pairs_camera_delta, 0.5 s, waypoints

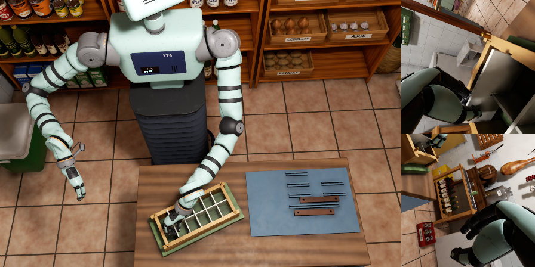R -445 219 1352, -11 77 63, 58 57 -59, 24, tips 13 21 105, 18 57 105, 3 57 105. L -92 362 1379, 17 75 64, 91 -38 19, 0, tips 13 -32 105, 18 -44 105, 3 -45 105. Base. Camera 1487, -4 -45 -89

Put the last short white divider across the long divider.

R: position x=+1 y=+0 z=+0 rotation rx=+0.0 ry=-0.1 rz=+0.0 grip=+1 thumb thumb_x=+0 thumb_y=+0 thumb_z=+0 index index_x=+0 index_y=+0 index_z=+0 | L: position x=+0 y=+1 z=+4 thumb thumb_x=+1 thumb_y=-9 thumb_z=-3 index index_x=-1 index_y=+6 index_z=-2 middle middle_x=+0 middle_y=+2 middle_z=-1 | base forward=+0 left=-1 turn_left=+0.0
